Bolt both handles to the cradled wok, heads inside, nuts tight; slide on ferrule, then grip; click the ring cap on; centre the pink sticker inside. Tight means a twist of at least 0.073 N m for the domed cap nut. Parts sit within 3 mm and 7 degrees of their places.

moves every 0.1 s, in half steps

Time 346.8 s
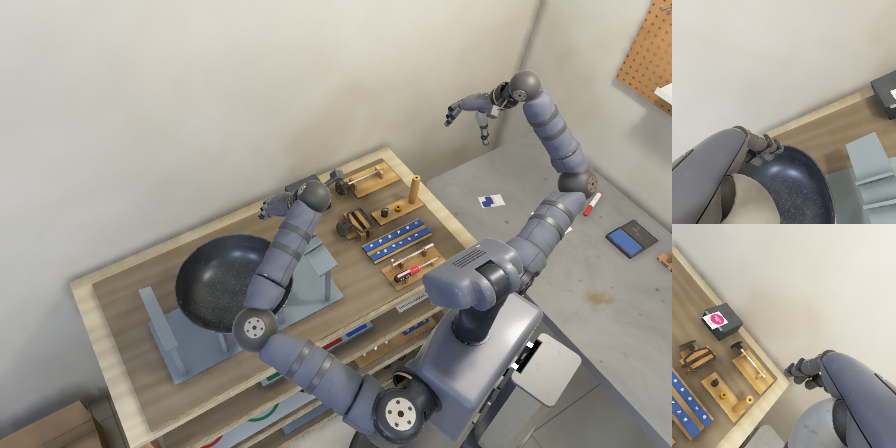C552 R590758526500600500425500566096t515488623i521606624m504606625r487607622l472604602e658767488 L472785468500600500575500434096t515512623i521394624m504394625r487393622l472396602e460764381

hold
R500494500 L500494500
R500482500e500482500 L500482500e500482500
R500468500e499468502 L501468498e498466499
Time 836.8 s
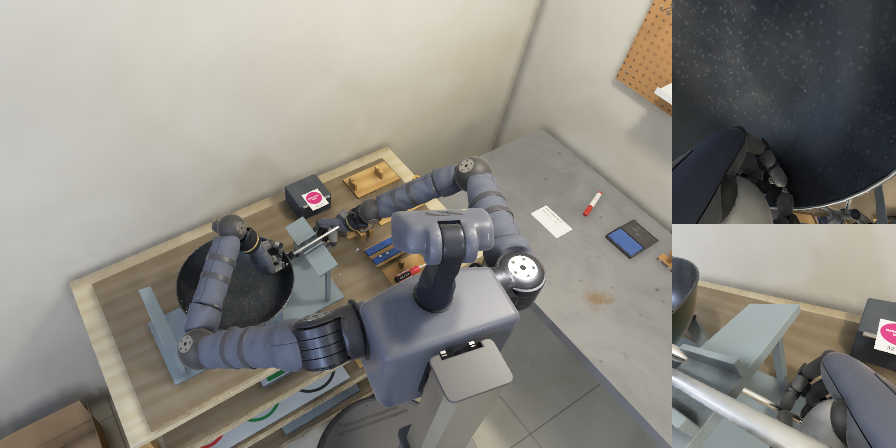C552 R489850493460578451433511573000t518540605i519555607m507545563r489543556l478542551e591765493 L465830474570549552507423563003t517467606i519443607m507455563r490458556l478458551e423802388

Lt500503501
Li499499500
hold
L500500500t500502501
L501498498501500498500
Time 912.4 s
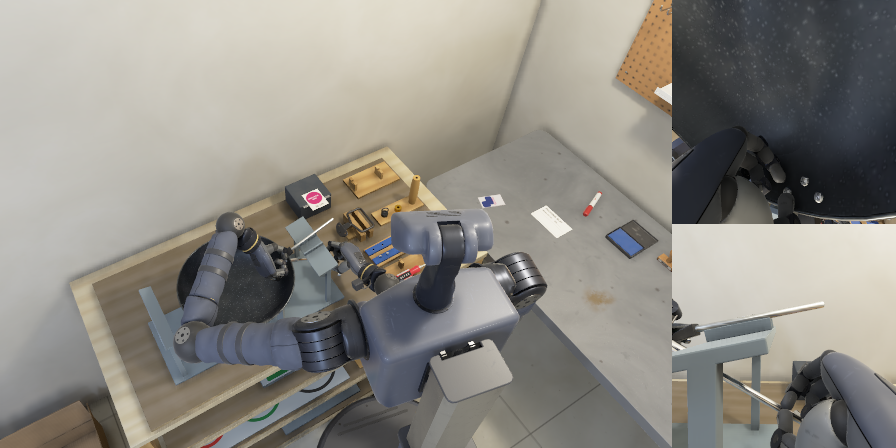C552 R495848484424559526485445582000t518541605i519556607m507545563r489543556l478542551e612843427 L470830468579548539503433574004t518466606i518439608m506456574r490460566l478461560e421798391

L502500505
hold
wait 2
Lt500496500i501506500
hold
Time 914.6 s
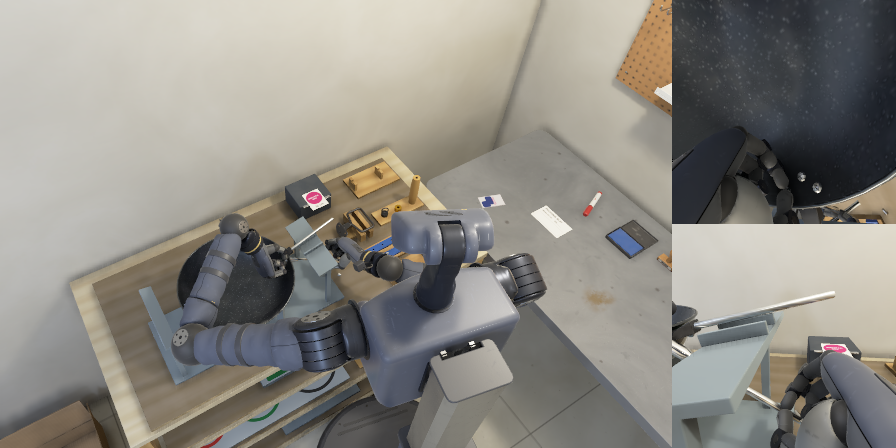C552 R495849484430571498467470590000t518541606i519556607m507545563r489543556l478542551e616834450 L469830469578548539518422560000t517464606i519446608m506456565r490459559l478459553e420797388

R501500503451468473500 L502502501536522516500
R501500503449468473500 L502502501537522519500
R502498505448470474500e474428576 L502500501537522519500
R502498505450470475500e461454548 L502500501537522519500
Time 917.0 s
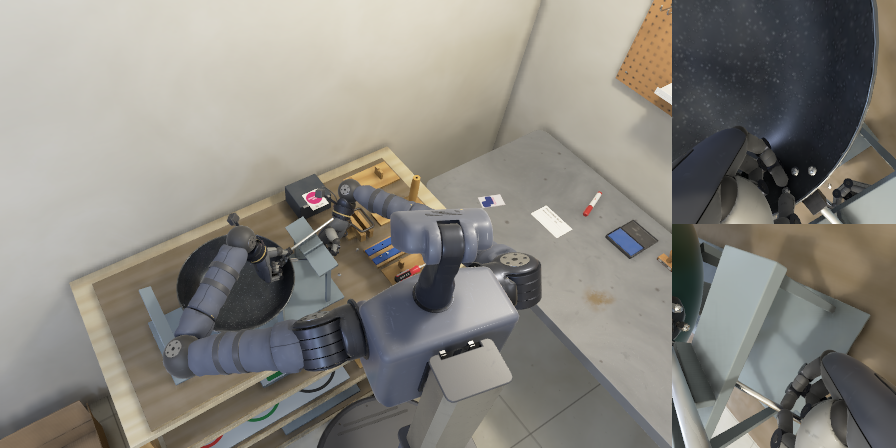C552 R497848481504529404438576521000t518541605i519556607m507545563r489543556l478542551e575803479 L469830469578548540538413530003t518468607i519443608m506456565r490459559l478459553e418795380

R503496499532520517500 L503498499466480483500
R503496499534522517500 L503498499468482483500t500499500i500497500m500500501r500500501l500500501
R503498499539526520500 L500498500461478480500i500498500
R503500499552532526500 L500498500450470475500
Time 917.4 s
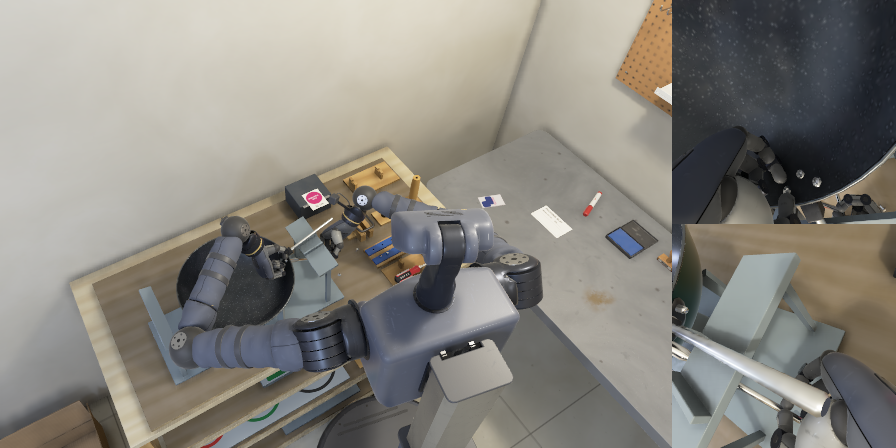C552 R497849482481555418436556552000t518541605i519556607m507545563r489543556l478542551e595808480 L469830469579548539518421559004t518467607i519440608m506456566r490459560l478459554e420797387

R503498499559534531500e602514489 L502498501448470474500i500499500m500500502r500500502l500501501
R502496495557532530500 L502498501469482486500m500500504l501501502
R501494494551530527500 L500500500491494496500r500500502l500500502
R499496493548528526500 Lt499501500l500500501
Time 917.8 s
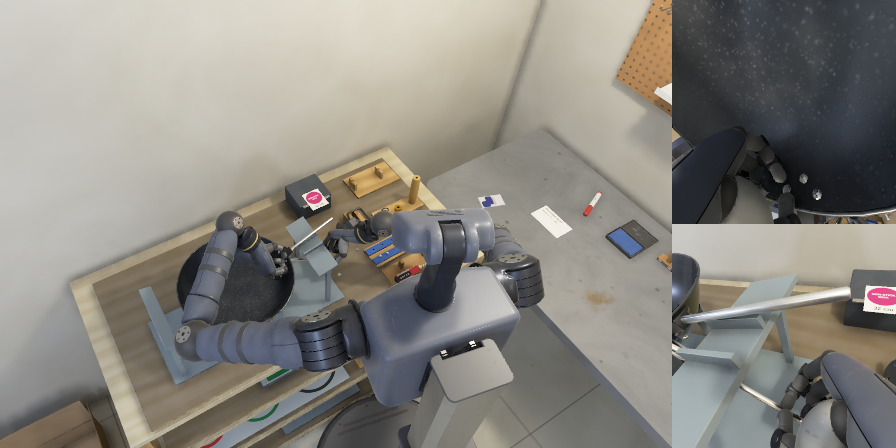C552 R496849483452575454444515582000t518541605i519556607m507545563r489543556l478542551e613812476 L469829469579548539503433574004t518467606i519439608m506456570r490459562l478460556e421798391

R498498495548528526500e528574427 Ll500500501
R499498497549530527500t504523482e515594399 Lm500500501r500500501
R501500498549530527500 Li499500500m500500502r500500502l501500501
R501500498546528525500 Lm500500503l501500501
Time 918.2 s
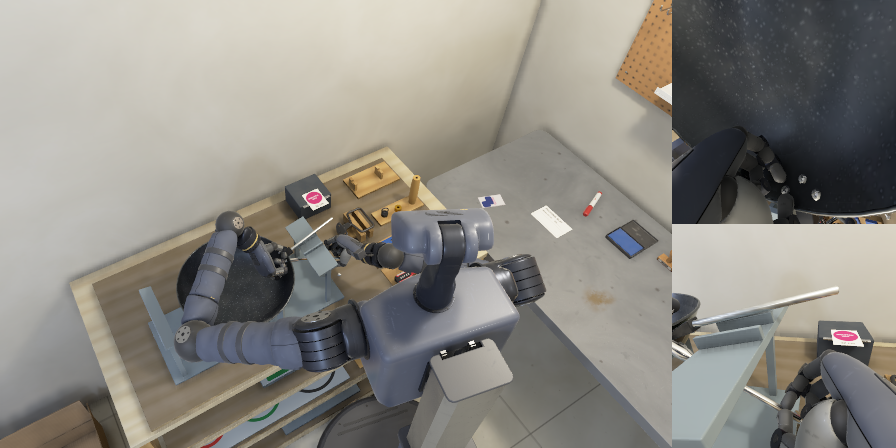C552 R496849483432573493464475590000t518541605i519556607m507545563r489543556l478542551e617830457 L469829469579548539504433574004t517467606i518439608m506456571r490459564l479460557e421798391

R501500498543526522500 L503500499r500500502l500500501
R500500500541526521500 Ll500500501
R500504500537524519500 L504502502m500500501
R501506498522514510500 Lt500499500
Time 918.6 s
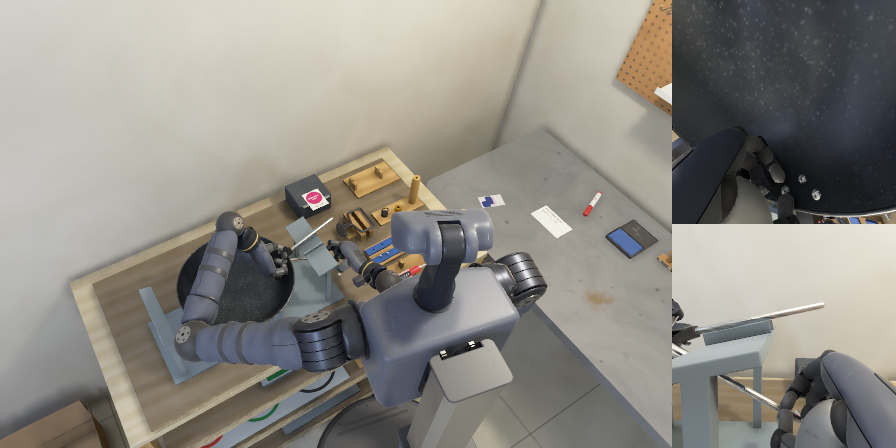C552 R495848484424560524484447583000t518541605i519556607m507545563r489543556l478542551e613842430 L469829469579548539504433574004t517467606i518439608m506456573r490459565l478460558e421798391

R500504500507506503500 Ll500501501
hold
hold
Lt501500501i500501501
Lm500500501r500500501
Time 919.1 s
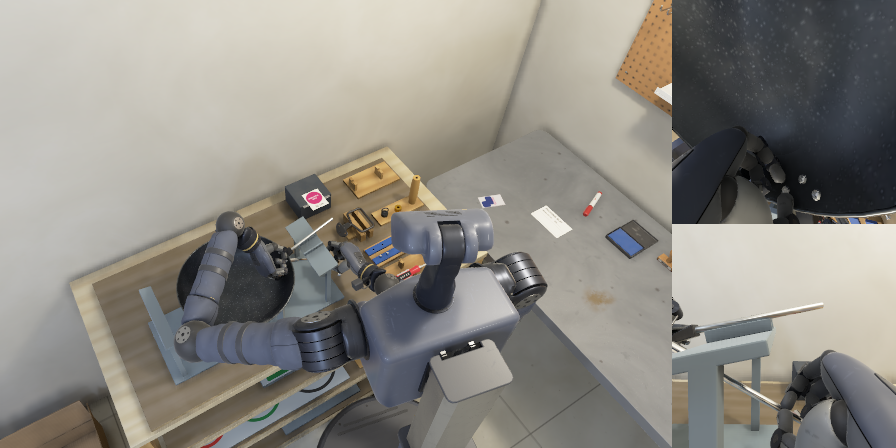C552 R495848484424559526485445583000t518541605i519556607m507545563r489543556l478542551e611843426 L469830469578548539504433574003t517466606i518439608m506456573r490459565l478461559e422798391

Lt501496500i501505500
Lt500496500
Li501505500
Lt500503500i500504500
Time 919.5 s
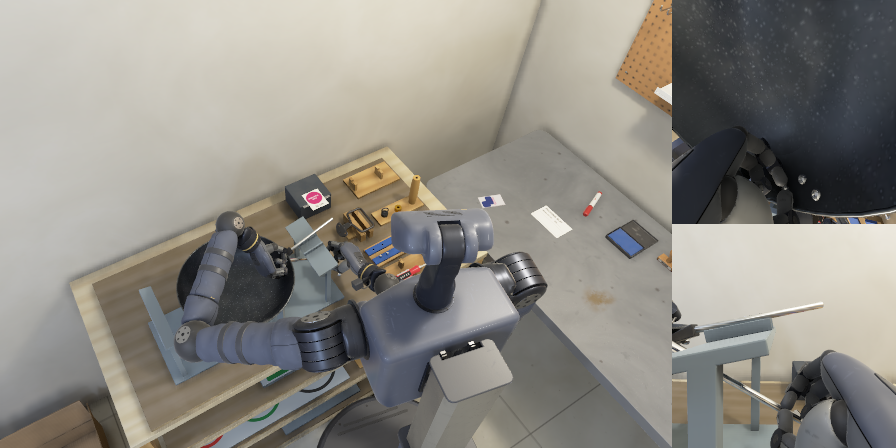C552 R495848484424559526485445583000t518541605i519556607m507545563r489543556l478542551e611843426 L469829469578548539504433574000t518464607i519444608m506457574r490459566l478461559e421798391

Lt500502499i500501499
Lt500498498i500502498m500500498r500500498l501499498
Li500503498m500500497r500500497
Lt500496499m500500497l501499497
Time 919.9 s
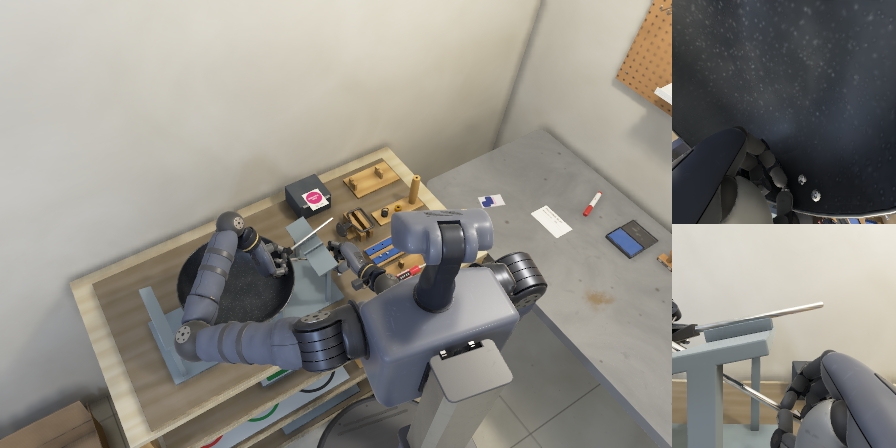C552 R495848485424559526485446583000t518541605i519556607m507545563r489543556l478542551e611843426 L469830469578548539504433574000t517465606i519445607m506456572r490459564l479460557e422798391

Li501504499m500500497r500500497
Lm500500497r500500497l500500498
Lm500500497r500500497l500500498
hold
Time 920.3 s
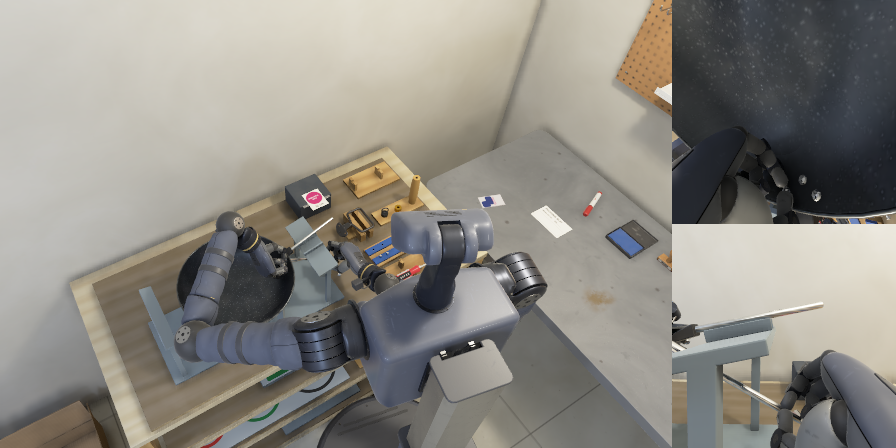C552 R495848484424559526486445583000t518541605i519556607m507545563r489543556l478542551e611843426 L469830469579548539504433574000t517464606i519445607m507456568r490459560l479460554e422798391

Lm500500497r500500497l500499498
hold
R501500498500498500500
R500498500489492495500e519484555 L504500502507506503500m500500497r500499498l500499498
R501496503471482487500 L502502501520514509500
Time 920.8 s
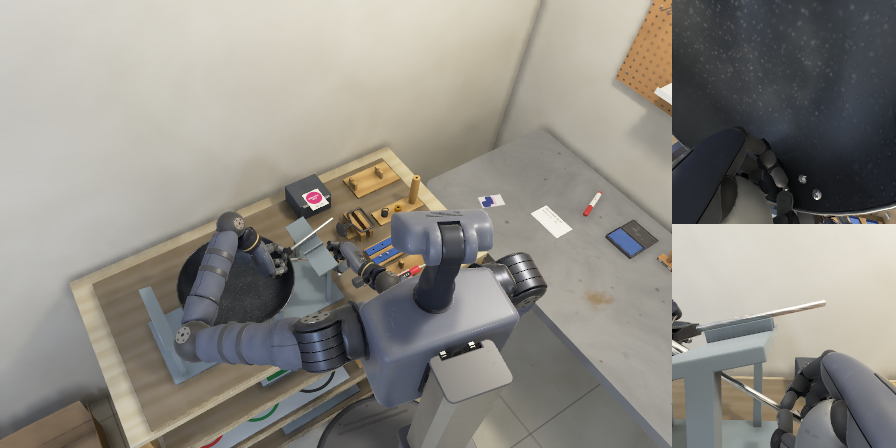C552 R495848484425563519481451585000t518541605i519556607m507545563r489543556l478542551e613842430 L469830469579548539507430571000t518464606i519445608m507456565r490459557l478459552e421798391

R500498504461476480500 L502502501528518515500
R501502503455472478500 L502502501532518517500t500495498i500505498m500499499r499499499
R502500501452470476500e511420632 L502502501536520518500
R501498503451468473500 L502502501537522519500
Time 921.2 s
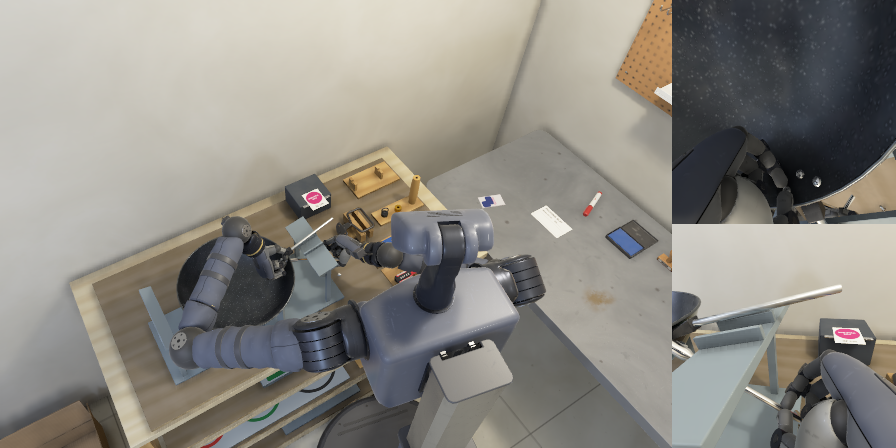C552 R495849483437575481457486589000t518541605i519556607m507545563r489543556l478542551e617829458 L469830469578548539526417550000t517464606i519445608m507455563r490458556l478458551e420797387

R500500504449468473500 L501502503537522519500
R502500505448470474500e473430574 L501502503536522518500
R502500505450470475500e462454546 L501502503536522518500
R498498504450470475500 L502502501537522519500
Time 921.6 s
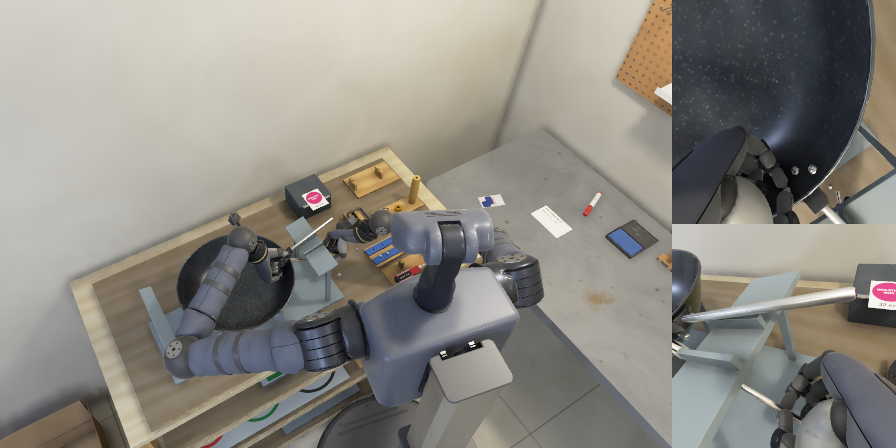C552 R496849482460571442440528575000t518541605i519556607m507545563r489543556l478542551e611814474 L469830469578549540544413521000t518464606i519445608m507455563r490458556l478458551e418795380

R498500505444466473500 L501502503542524519500
R498502504439464470500 L501502503545526522500
R497498501444466473500 L501502503541524521500
R497498501454474479500 L501500503533520515500
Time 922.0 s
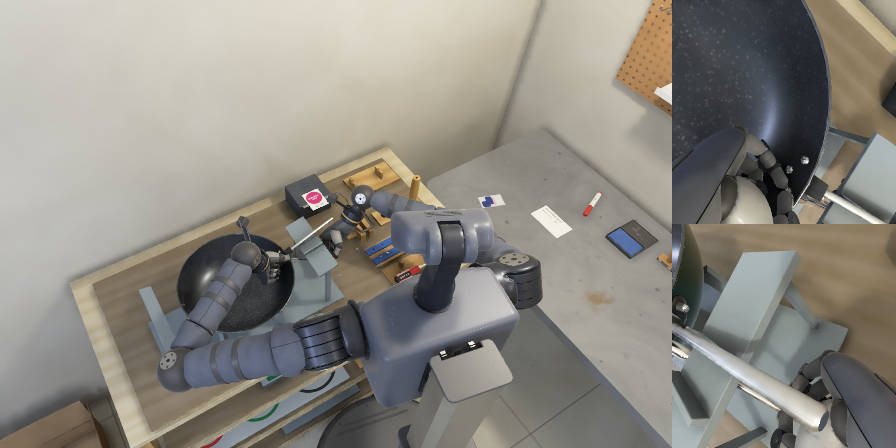C552 R497848481491545411435565539000t518541605i519556607m507545563r489543556l478542551e593807480 L469830469578548540557419486000t517465606i519445608m507455563r490458556l478458551e417793372

R497498501464478484500 L504500502527516512500
R500500500466480483500 L504500502525514513500
R500500500470482484500 L504500502521514512500
R500500500482490492500 L502502501513508506500
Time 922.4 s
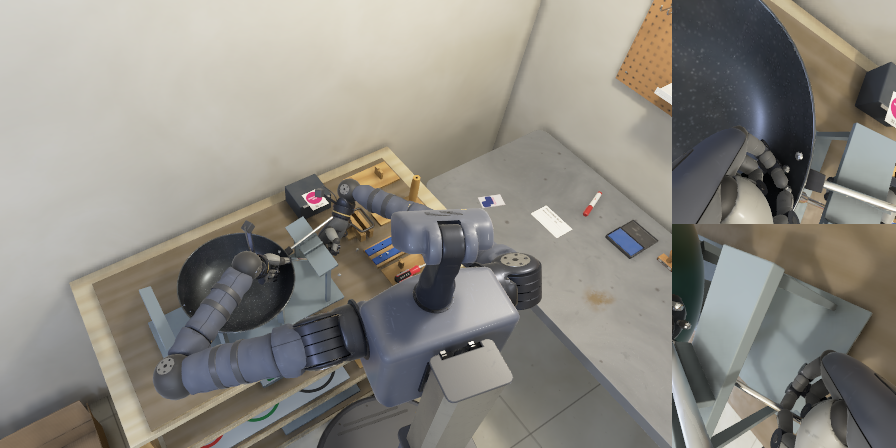C552 R498847481508522403440579513000t518541605i519556607m507545563r489543556l478542551e573802478 L469830469578548540562429467000t518464606i519445608m507455563r490458556l478458551e417790367

R500500500495496498500
L504500500
hold
hold
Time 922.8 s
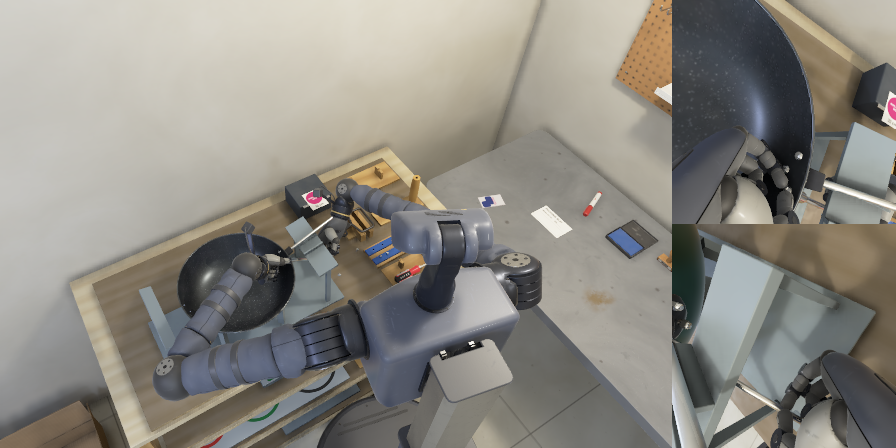C552 R498847481509522403440579512000t518541605i519556607m507545563r489543556l478542551e570801478 L469830469578548541562429466000t517464606i519445608m507455563r490458556l478458551e416790366

L502500501495498498500i501504498r500499499
L502500501473484486500t500498499i500502499r500499500
L503500499450470475500t500501500i500499500r500501500
L501498498435462469500t500502500i500498500r500501500e505518562
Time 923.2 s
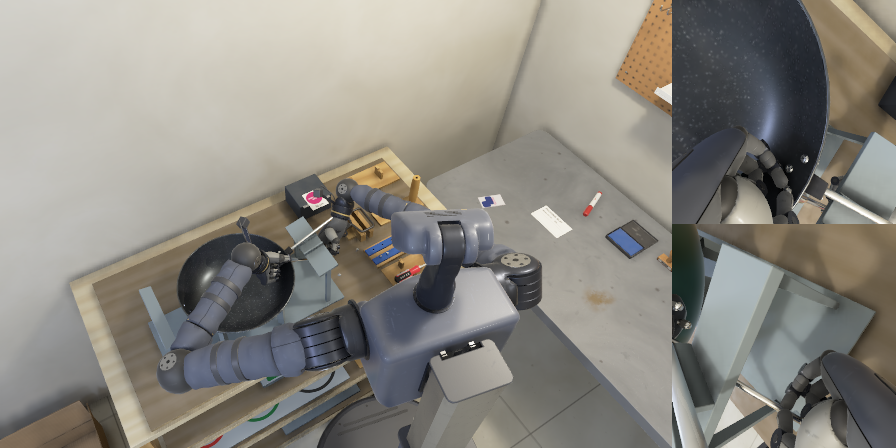C552 R498847481509522403440579512000t518541605i519556607m507545563r489543556l478542551e570801478 L469830469578548541555417494000t517465606i519445607m507455563r490458556l478458551e417793371

R500500500502502501500 L501498498432460465500t500503500i499497500
R500500500514510508500 L502498501442468472500t500502500i499496500r500500501
R502498501527516514500 L503498499459478479500i499496500m500501505r500501504l500500503
R504498500532520517500 L503496499466480483500m500500506l500501504
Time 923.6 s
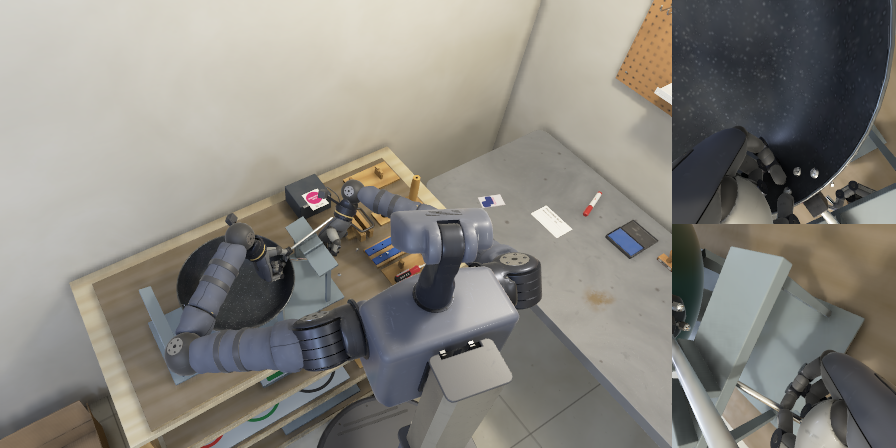C552 R497848481499535406437572528000t518541605i519556607m507545563r489543556l478542551e580804479 L469830469578548540534414537004t517467606i518440608m507456566r490459559l478458553e419796382

R503496499534522517500 L501496498467480485500m500500506r500501507l501503504
R503498499539526520500 L500498500463478481500m500500506l501502504
R501498498552532526500 L499498502452472476500m500501504r500500504l501501504
R502498496559534531500e602514489 L500498500448470474500m500501503r500500502
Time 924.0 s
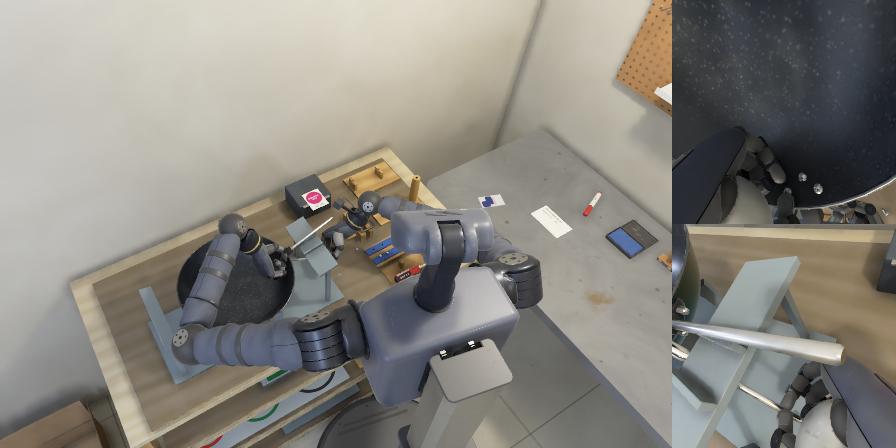C552 R497849482473562427437546562000t518541605i519556607m507545563r489543556l478542551e600809479 L469829469578548539511427568004t517467606i518439608m507457572r490460565l479461558e421797389

R502496495557532530500 L503498499468482483500m500500502r500500502
R502496495551530527500 Ll500500501
R499496493548528526500
R498496495548528526500e528574427 L498500499
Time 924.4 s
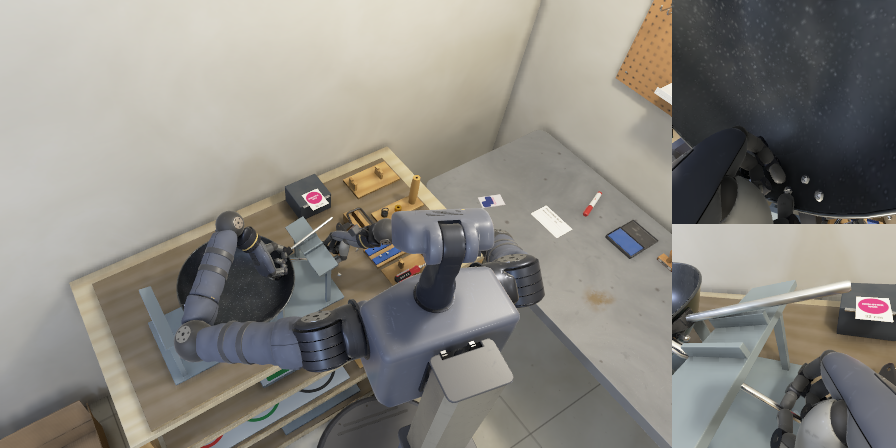C552 R496849483446576463448505585000t518541605i519556607m507545563r489543556l478542551e615815473 L469829469579548539504433575004t517467606i518439608m507457574r490460566l479461559e422798391

R499498497549530527500e515594399
R501500498549530527500
R501500498546528525500
R501500498543526522500 L502500501
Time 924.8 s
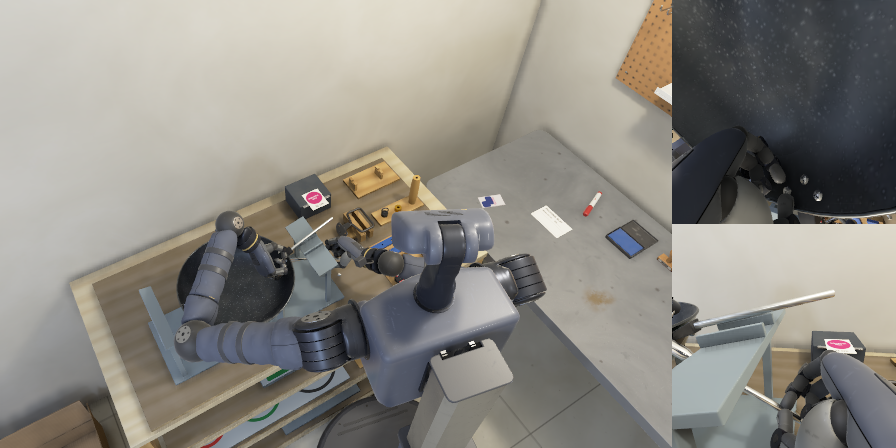C552 R496848484429570502469466589000t518541605i519556607m507545563r489543556l478542551e617833450 L469829469579548539504433574004t517467606i518439608m507457574r490460566l479461559e421798391

R500500500541526521500 L504502502
R500502500537524519500
R501506498522514510500
R500506500507506503500
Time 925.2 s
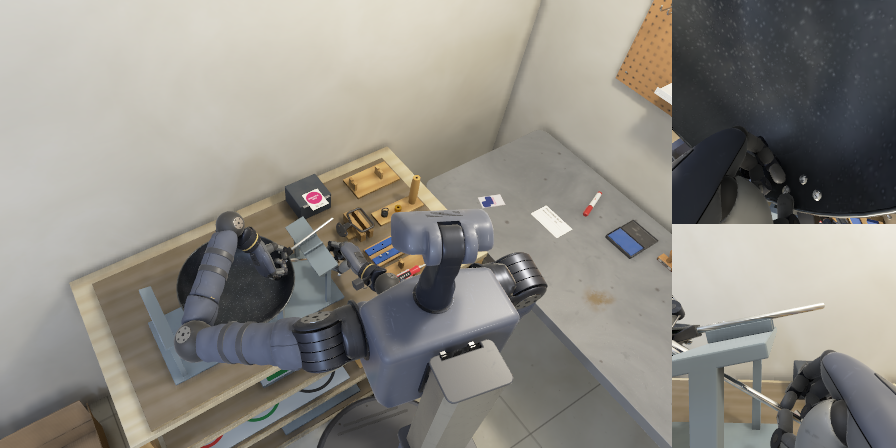C552 R495848484424560525485446582000t518541605i519556607m507545563r489543556l478542551e612843427 L469829469579548539504433574004t517467606i518439608m507457574r490460566l479461559e422798392

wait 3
Lt501500501
Rt504523483i509470467 Li500500501
Lt500496500i500504500
hold
